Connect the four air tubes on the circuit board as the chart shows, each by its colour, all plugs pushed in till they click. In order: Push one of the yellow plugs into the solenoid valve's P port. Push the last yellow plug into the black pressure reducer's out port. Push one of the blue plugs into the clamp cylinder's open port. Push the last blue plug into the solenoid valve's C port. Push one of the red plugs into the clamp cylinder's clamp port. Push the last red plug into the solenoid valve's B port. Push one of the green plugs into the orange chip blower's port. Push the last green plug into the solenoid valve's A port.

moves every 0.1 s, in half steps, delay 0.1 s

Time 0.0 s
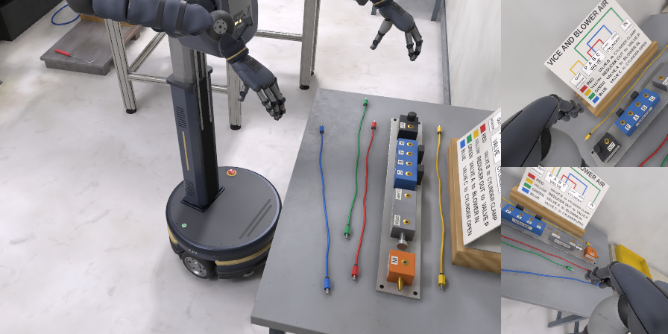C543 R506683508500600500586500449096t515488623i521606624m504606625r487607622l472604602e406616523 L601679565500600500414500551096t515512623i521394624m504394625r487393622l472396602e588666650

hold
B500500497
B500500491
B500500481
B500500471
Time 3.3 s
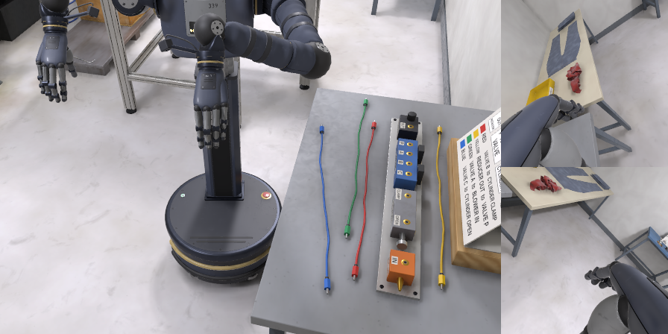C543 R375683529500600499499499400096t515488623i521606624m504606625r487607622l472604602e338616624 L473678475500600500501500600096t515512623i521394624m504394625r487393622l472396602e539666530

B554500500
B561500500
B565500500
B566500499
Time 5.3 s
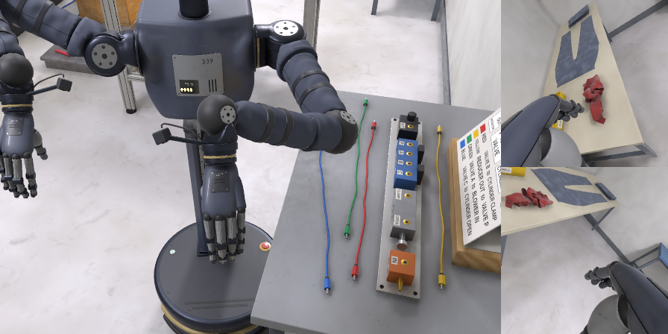C543 R385683443500600500509500400096t515488623i521606624m504606625r487607622l472604602e338616532 L488679399500600500491500600096t515512623i521394624m504394625r487393622l472396602e548666461

R502498504 B500500553
B500500558
L502500500 B500500563
R502500498 B500500568
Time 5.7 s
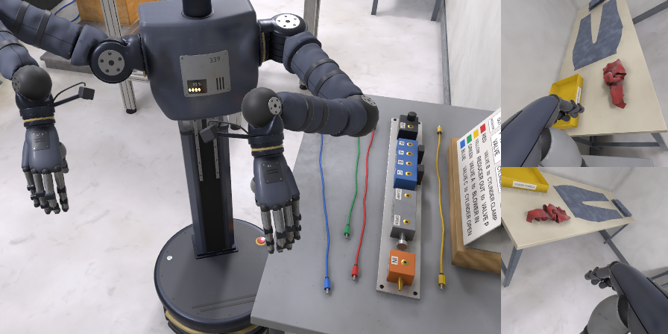C543 R405683431500600500527500404096t515488623i521606624m504606625r487607622l472604602e343616511 L514679406500600500474500596096t515512623i521394624m504394625r487393622l472396602e563667477

B500500572
B500500576
B500500579
L502500502 B500500582
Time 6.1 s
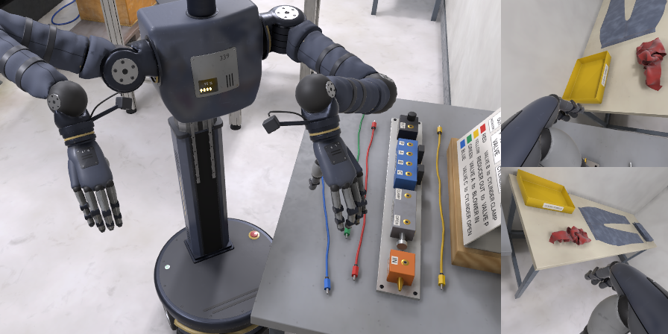C543 R434683421500600500548500412096t515488623i521606624m504606625r487607622l472604602e356616484 L545679421500600500452500588096t515512623i521394624m504394625r487393622l472396602e577667501

L502500502 B500500583
B500500584
B500500584
B500500584
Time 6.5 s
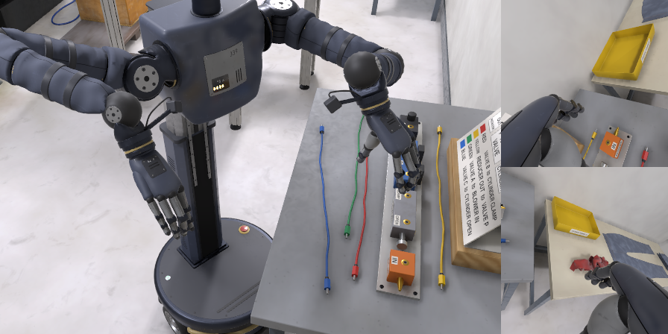C543 R468683417500600500568500427096t515488623i521606624m504606625r487607622l472604602e376616459 L575679446500600500432500573096t515512623i521394624m504394625r487393622l472396602e586667531

B500500582
B500500580
B500500578
B500500575
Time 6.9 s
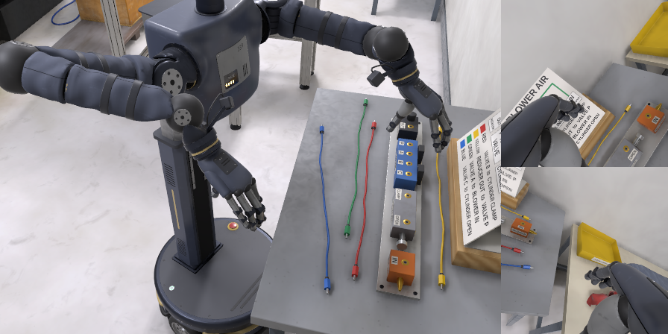C543 R500683422500600500584500446096t515488623i521606624m504606625r487607622l472604602e401616440 L597679476500600500416500555096t515512623i521394624m504394625r487393622l472396602e587667561

B500500571
B500500567
B500500562
B500500556
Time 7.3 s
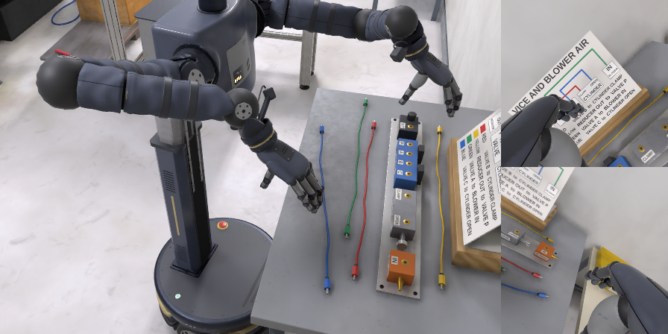C543 R525683432500600500593500464096t515488623i521606624m504606625r487607622l472604602e424616430 L610679505500600500407500536096t515512623i521394624m504394625r487393622l472396602e582667586

L498498498 B500500550
B500500543
B500500537
R498500498 B500500530
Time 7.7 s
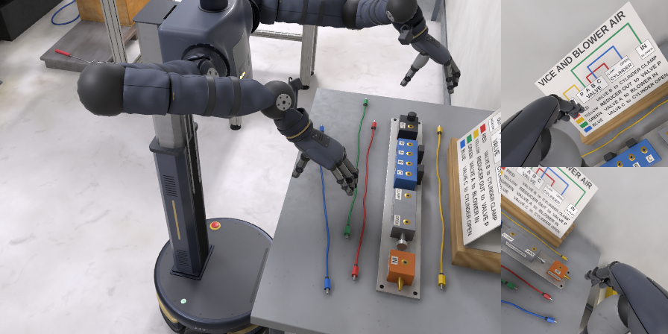C543 R539683441500600500597500476096t515488623i521606624m504606625r487607622l472604602e438616426 L614679523500600500403500525096t515512623i521394624m504394625r487393622l472396602e578667599

L500500498 B500500523
B500500515
R496500498 L498500496 B500500507
hold
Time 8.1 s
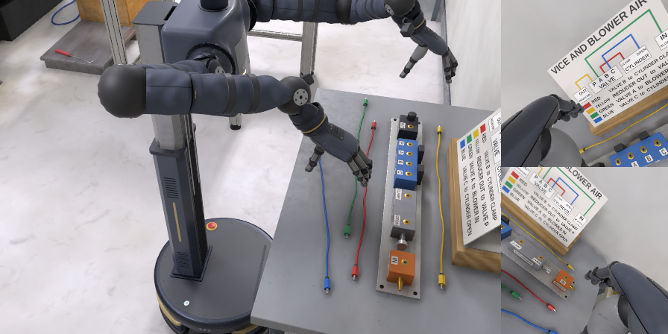C543 R546683445500600500598500482096t515488623i521606624m504606625r487607622l472604602e447616425 L616679532500600500402500518096t515512623i521394624m504394625r487393622l472396602e574667607

hold
R500500500
hold
hold
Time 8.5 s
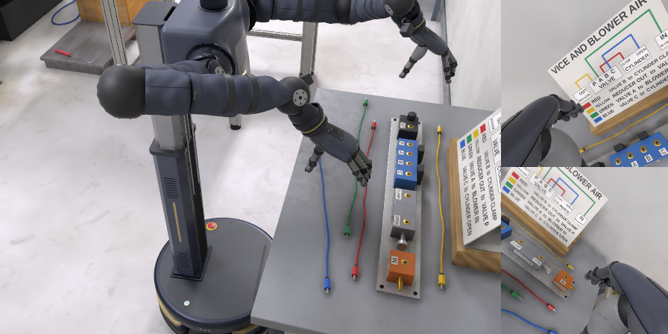C543 R546683445500600500598500482096t515488623i521606624m504606625r487607622l472604602e447616425 L615679532500600500402500519096t515512623i521394624m504394625r487393622l472396602e574667607

hold
hold
hold
R500510500e500510500 L500510500e500510500
R500526500e500528500 L500528500e500528500
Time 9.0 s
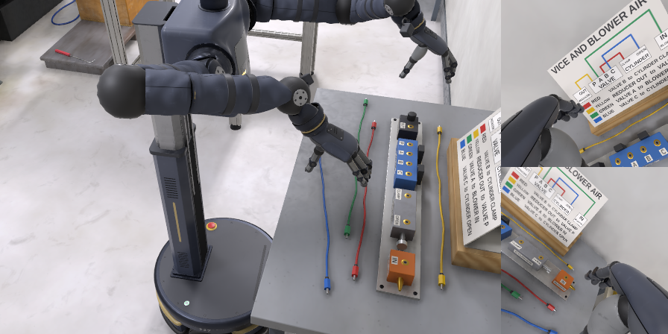C543 R546684445500600500598500482096t515488623i521606624m504606625r487607622l472604602e447617425 L615680532500600500402500519096t515512623i521394624m504394625r487393622l472396602e574667607

R500542500e500540500 L500544500e500542500
R500552500e502544498 L500552500e500548502
R500550500e502542498 L500548500e500546502
R500544502e502542500 L500544500e500542500
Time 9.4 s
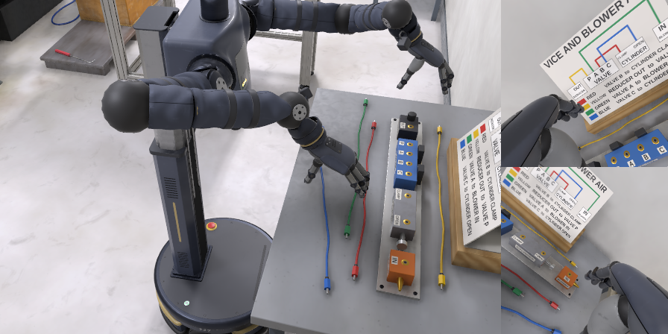C543 R546694445500600500598500482096t515488623i521606624m504606625r487607622l472604602e447626424 L616690532500600500402500519096t515512623i521394624m504394625r487393622l472396602e574677607

R500540500e500542500 L500540502e500542500
R500536500e498542500 L500538502e500540500
R500526500e496538502 L500528500e502532498
Le502514496
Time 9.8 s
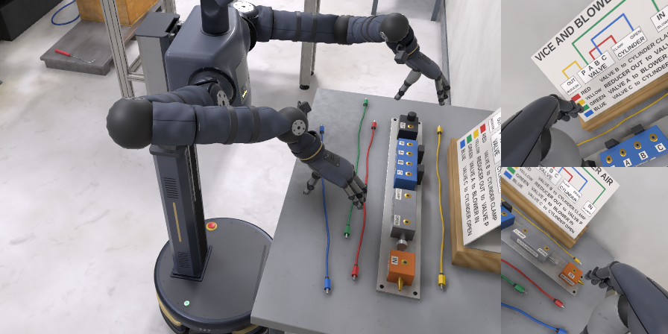C543 R546702445500600500598500482096t515488623i521606624m504606625r487607622l472604602e447633424 L616698532500600500402500519096t515512623i521394624m504394625r487393622l472396602e574684607

hold
hold
hold
hold
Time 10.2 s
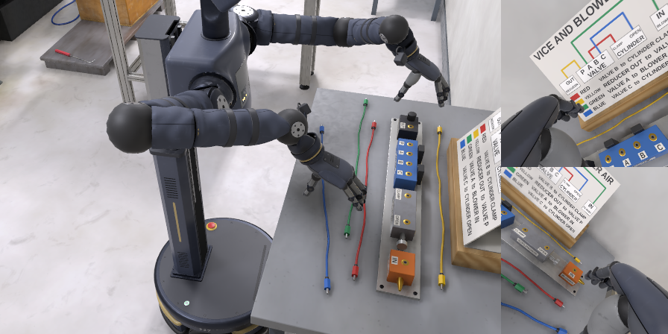C543 R546702445500600500598500482096t515488623i521606624m504606625r487607622l472604602e447636425 L615698532500600500402500519096t515512623i521394624m504394625r487393622l472396602e574686607

hold
Li499500500m500508500r500503501
Li497500500m500530494r500525500l501510505
Li495500500m501553474r501555484l504540505
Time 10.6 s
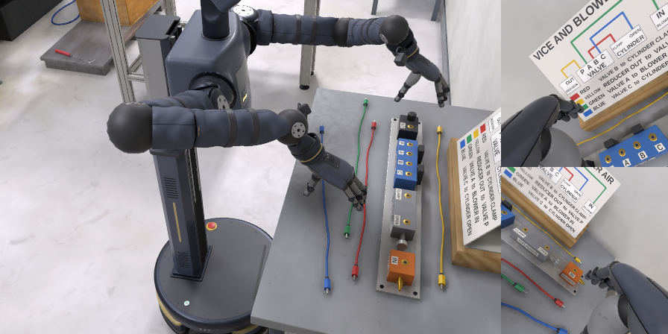C543 R546702445500600500598500482096t515488623i521606624m504606625r487607622l472604602e447636425 L616698532500600500402500519096t515512623i520394624m504405625r487400623l472397603e574686607

Li495500500m502552453r502559458l507562484
Lm502531457r502539446l506553457
Lm501510474r502514465l503526456
Ll500503472
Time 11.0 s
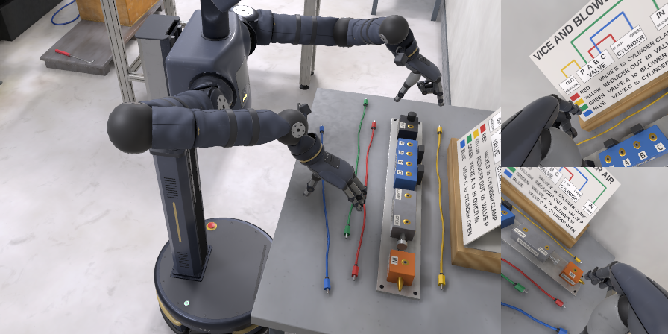C543 R546702445500600500598500482096t515488623i521606624m504606625r487607622l472604602e447636425 L616698532500600500402500519072t515512623i515395624m506456579r489460575l479462578e574686607

Lr500500498l500499493
Lr500499495l501499496
hold
Lr500500498
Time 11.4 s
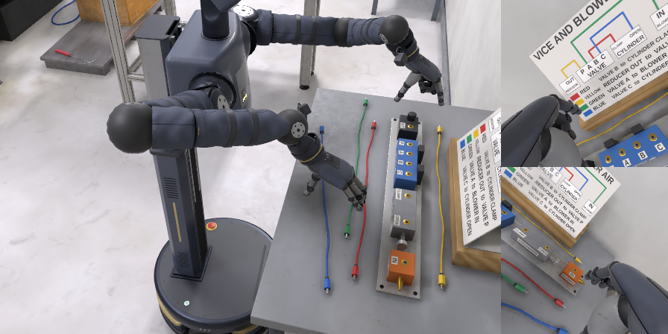C543 R546702445500600500598500482096t515488623i521606624m504606625r487607622l472604602e447636425 L616698532500600500402500519072t515512623i515395624m506457575r490460567l479461560e574686607

Ri499500500m500493500r500499500 Lr500500499l500500499
Ri497500500m500467494r500480501l501492504
Ri495500500m501444473r501448487l503463506
Ri495500500m502449457r502437457l507439486
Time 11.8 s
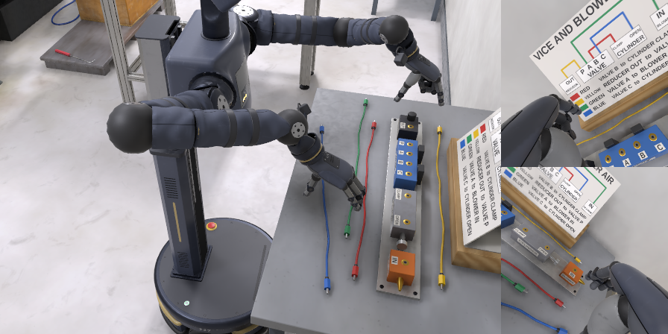C543 R546702445500600500598500482086t515488623i518605624m505572618r488583622l473592608e447636425 L616698532500600500402500519072t515512623i515395624m506457575r490460566l479461560e574686607

Rm501471460r502457447l507445457
Rm501491478r502485460l504473453
Rr501498486l501496471
Rm500500494r500500498l500501493
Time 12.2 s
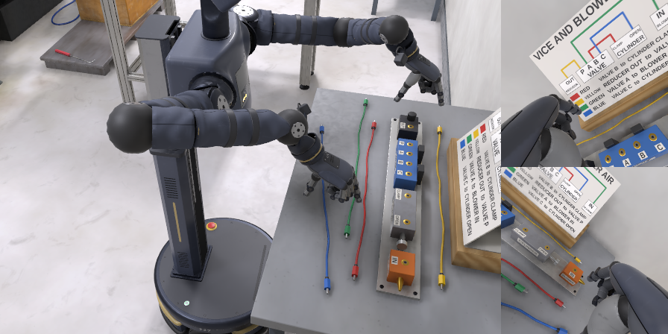C543 R546702445500600500598500482072t515488623i515605624m506544579r490540570l479538565e447636425 L616698532500600500402500519072t515512623i515395624m506457575r490460566l479461560e574686607

Rm500500495r500500497l500500497
Rr500500498l500500498
Rr500500498
Rr500500499
hold
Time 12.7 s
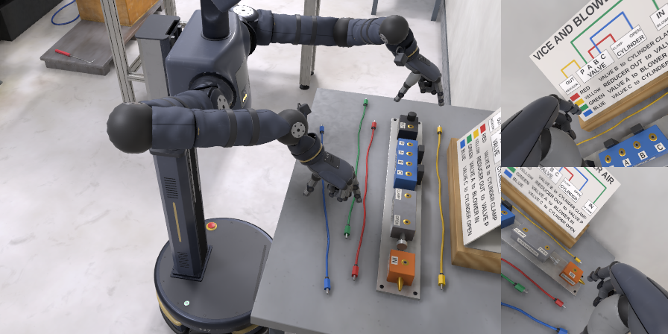C543 R546702445500600500598500482072t515488623i515605624m506543574r490540567l479539560e447636425 L616698532500600500402500519072t515512623i515395624m506457575r490460566l479461560e574686607

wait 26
R497504486t500503501i500492502 L498498504t500497501i500508502
R492510468t500511502i500483500 L494496510t500489502i500517500
R489516440t500511501i500484497 L491492518t500489501i500516497
R488522416t500512500i500488492 L491490526t500488500i500512492
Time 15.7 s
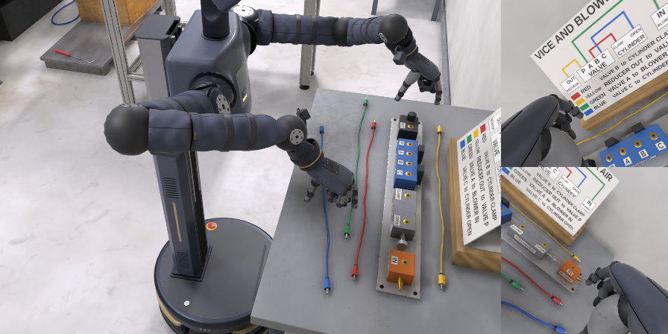C543 R544704438500600500598500482055t515497625i515589624m506543574r490540567l479539560e443638425 L615697534500600500402500519055t515503625i515411624m506457575r490460566l479461560e574686609

R491526404t500508497i501488483e484516497 L494490534t500492497i501512483
R495530400498500500500t500509491i501489486 L496494538t500491491i501511486
R505534400494502502500t500513483i501490491 L500502542t500487483i501510491
R515536401490502502500i501491498 L506510546i501509498
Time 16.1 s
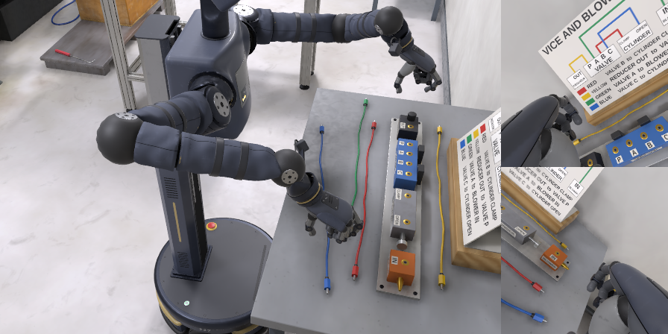C543 R543711417500600499598500481035t516510616i516575608m506543574r490540567l479539560e442643422 L614696542500600500402500518034t516490616i516425608m506457575r490460566l479461560e573686616

R530540408484502503500t501511490i501495500 L515518551t501489490i501505500
R544542418480504505500t501510496i500496500 L525526557502500500500t501490496i500504500
R565546437478504505500t500502499i500498499 L535540558508502500500t500498499i500502499
R580544456478502505500t500505498i501491497m500500498r500501498l500501498 L543548558514502497500t500495498i501509497m500500497r500500498l500500498
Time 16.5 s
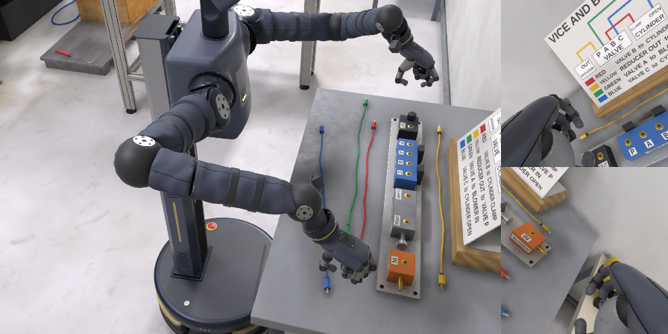C543 R552720398496599487598501480020t516522606i517569607m506543574r490540567l479539560e453655415 L619702554500600502402500519019t516478606i517431607m506457575r490460566l479461560e570690625

R569534475482504503500t500501500i500499500m501500500r500501500l501500500 L538544544516502497500t500499500i500501500m501500500r500500501l501500500
R547524488486504501500t501503500m500500501 L529532527514502497500t501497500m500500501r500500501l500500501
R536516496490504500500i500501501m500500501l500500501 L521524519512502495500i500498501m500500501r500500501l500500501
R538512502490504500500t501502500i500502500e557622513 L519524521512502495500t501498500i500498500
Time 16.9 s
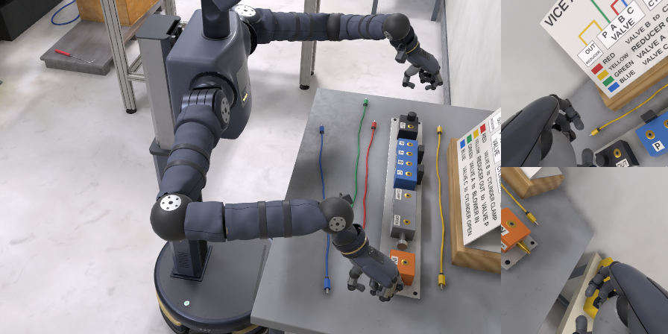C543 R564726394493597478597501477017t517524606i517567607m506543574r490540566l479539559e464689410 L626710561503599513402500521016t517476606i517432607m506457574r490460566l479461560e569692628

R546514508488502501500i500501500 L525530523512502497500i500499500
R567524517486504503500t500501500 L540546530518502495500t500499500
R589532528482504505500 L552560536524504495500
R600534541480502505500 L556564533526504495500
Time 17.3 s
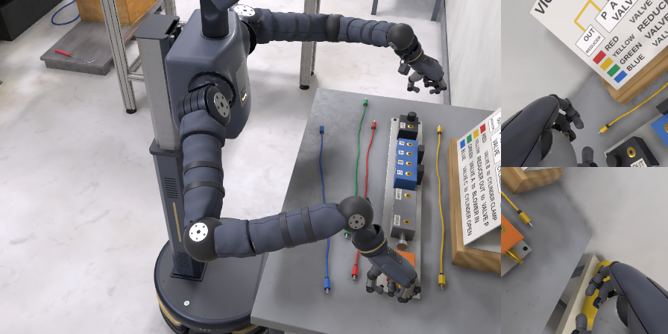C543 R578731397491594468597501475016t517525606i517568607m506543574r490541567l478539560e482706415 L634719568506596526403500523015t517475606i517432607m506457574r490460566l479461560e568694628

R599532549480502503500 L555564529526504493500
R591530556482504503500 L551562526526506493500
R587528562482504503500 L549560522524506493500e505510478
R583530568482502503500 L549558516524504493500e505510472
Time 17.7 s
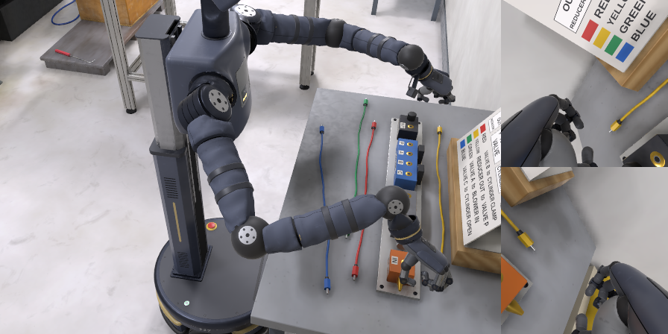C543 R596737406487590458596501473016t517525606i517568607m506543574r490541567l478539560e499713423 L645731574511590542403500526015t517475606i517432607m506457574r490460566l479461560e569696626

R578530572484502501500 L547556512520504493500e508510466
R570532573490502500500 L540552506512502495500
R559530569494502500500 L534542502
R539522554 L524530499502500498500
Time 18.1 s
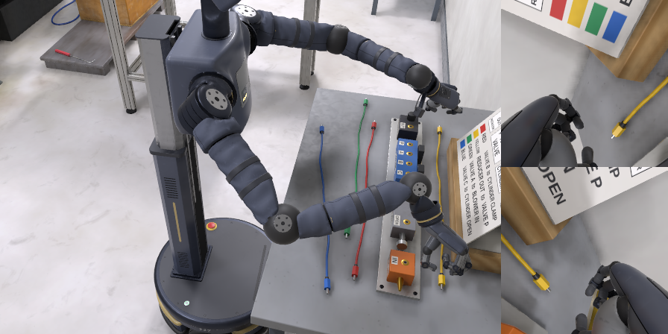C543 R614744422484585449596501471016t517525606i517568607m506543574r490541567l478539560e520717439 L655744576514584552404499527015t517475606i517432607m506457574r490460566l479461560e570699617

R522516537 L514518497
R509508516
R502502504 L500500498
hold
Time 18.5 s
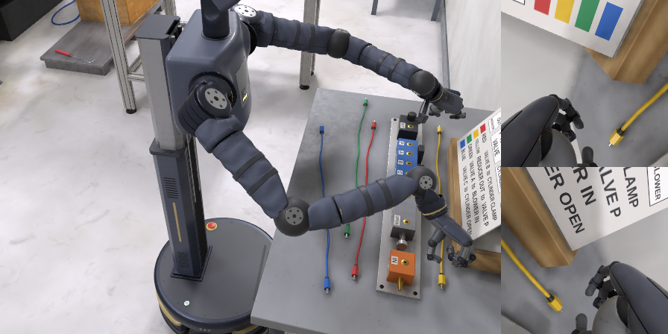C543 R617747427484585449596500471016t517525606i517568607m506543574r490541567l479539560e523718443 L657746576515584553404500527015t517475606i517432607m506457574r490460566l479461560e570700615

hold
R500512500500498500500 L500512500
R498526500 L498528500498500500500
R500548498498496500500 L498550500496498500500
R500564498498496500500 L500564500
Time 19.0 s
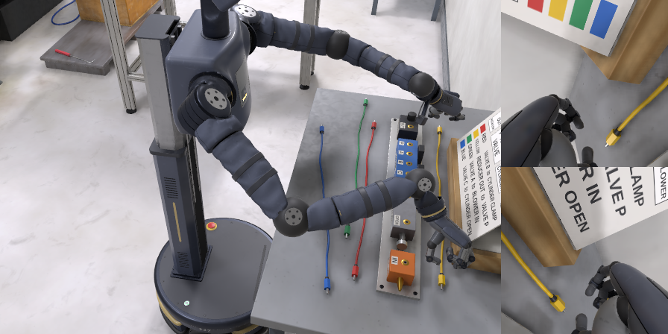C543 R617750427485585449596500472016t517525606i517568607m506543574r490541567l479539560e522720443 L657750576515584552404500527015t517475606i517432607m506457574r490460566l479461560e569702614

R500562500498496500500 L498562498498498500500
R500546500 L498546500
R500526500 L500528500
R500512500 L500514500
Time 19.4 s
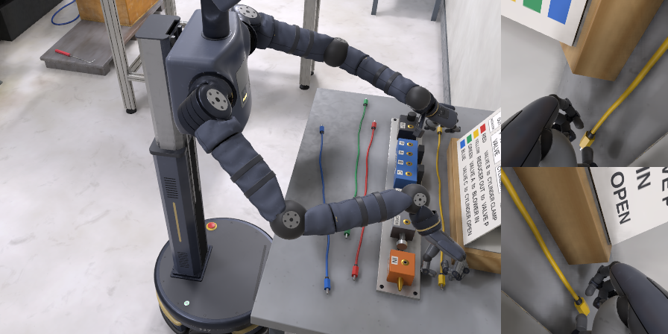C543 R617762427486584447597500474016t517525606i517568607m506543574r490541567l479539560e521723445 L657762576514585551403500526015t517475606i517432607m506457574r490460566l479461560e568707612

hold
hold
Rt500504500i500496500 Lt500496500i500504500
R498502502 Lt500495500
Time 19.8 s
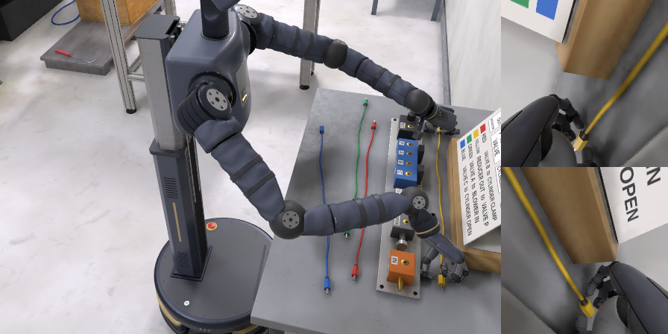C543 R617763427486584448597500474015t517526606i517568607m506543574r490541567l478539560e521723445 L657763576514585551403501526015t517475606i517432607m506457574r490460566l479461560e568707611

Rt501504500 Li500504500
Rt501503500i501496501 Li500504500
Ri500496501 Li500504500
Lt500499500i500504500
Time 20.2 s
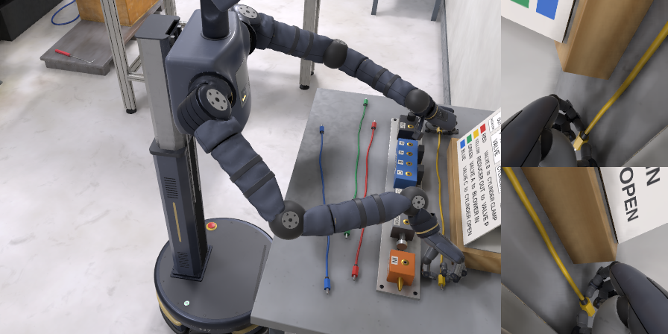C543 R617762427486584448597499474008t518531606i518563608m506543574r490541567l479539560e521723445 L657763576514585551403501526007t517469606i518437607m506457574r490460566l479461560e568707612

R500504500t500502500i501495500 Lt500498500i500504500m500500501
Rt500503500i501495500 Lt500497500i500504500
Ri500498500 L500502500t501500500i500500501
Rt501504497i501495497m500500499r500500498l500500499 Lt501494497i501506497m500500499r500500499l500500499
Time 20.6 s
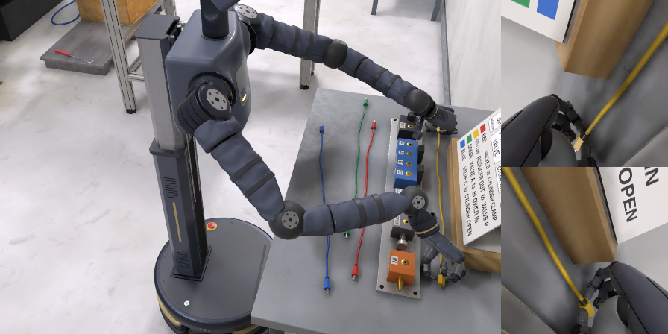C543 R617762427486584448597499474005t518532607i518561608m506543574r490541567l479539560e521723445 L657763576514585551403501526005t517468607i518439608m506457574r490460566l479461560e568707612

Rt501511494i502489494m500500497r500500497l500500497 Lt502488493i503512493m500500497r500500497l501500497
Rt502516491i503484490l501500497 Lt502483491i504516490
Rm500500497r500500497 Lt501486493i502514492m500500497r500500497l501499497
Rt502517492i503483491m500500497r500500497l501501498 Lt501487494i502513493m500500497r500500497l501500497
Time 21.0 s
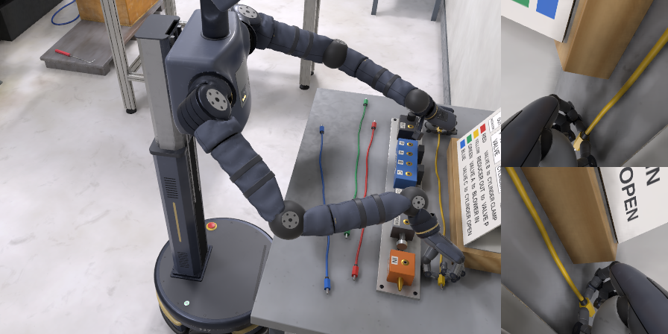C543 R617762427486584448597499474003t518534605i520559607m506543571r490540564l479539557e521723445 L657763576514585551403501526003t518467605i518441607m506457572r490460563l479461557e568707612

Rm500500497l501501498 Lt501491496i501509496m500500497r500500497l500500498
Rm500500497r500500497l500500498 Lm500500497r500500497l500500498
Rt502517491m500500497r500500497l500500498 Lt502490495i498510495m500500497r500500497l500500498
Lt502491496i500509496m500500497l500499498
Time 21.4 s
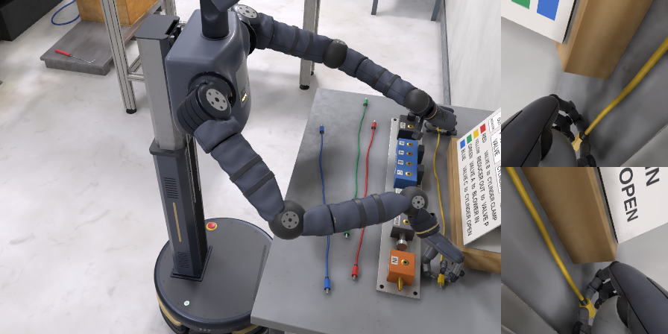C543 R617762427486584448597500474002t518534606i518559607m506543567r490540560l479540554e521723445 L657763576514585551403501526002t518466606i519441607m506457567r490460560l479460554e568707612

Rm500500497r500501497l500501498 Lt501493497i501507497m500500497r500499497l500499498
Lm500500497
R500494500 L500492500m500499498l500499499
R498478500m500501499r499501499l500501499 L498478500r499499499l500499499
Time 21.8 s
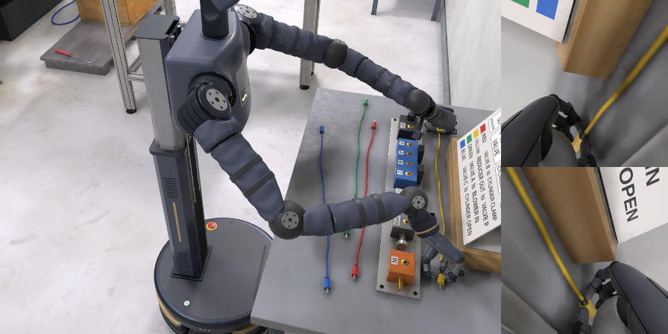C543 R617762427486584448597500474002t518534606i518559607m506543564r490541557l479541552e521723445 L657762576514585551403500526002t518466606i518441607m506457564r490459557l478459552e568707612

R492450500t501514492i503487492m500501499r499501499l500501499 L492450502e505476524
R480424503t501510495i502491495m500501498r500501498l500501498e493478474 L480424507m500499499r499498499e506466536
R464410506496500500500t500507496i501493497m500501498r500501498e488476469 L467410512506500500500t501492496i502508496e502466544
R452412508490500502500t500508496i501492496m500501499r500501499e484480469 L453412514512500497500t501490495i502510495e500468542
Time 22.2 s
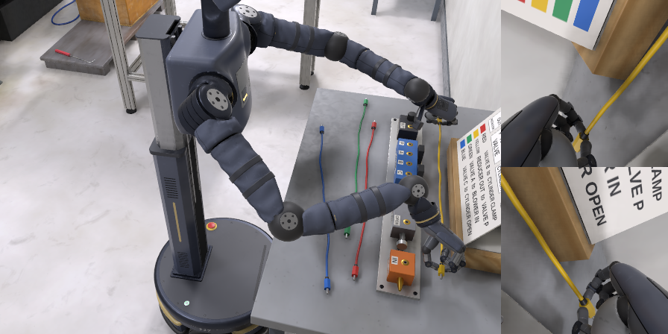C543 R613748428486583447597499474003t519534606i518559607m506545562r490542556l478542550e519720440 L653748577515584552404500526003t518466606i519441607m506455563r490458556l478458551e569701619

R441428513480502507500t500511494i502490495e481488473 L441428517522500495500t501488494i502511494
R429446515470502509500t500513493i502489494l500500501e477492475 L429446521530498495500t501486492i502513493
R419464518467500512500t501514492i503487493 L419464524536498494500t502484491i503514492
R413476520467502512500t501516491i503485491 L413476524538498492500t502483491i503515491
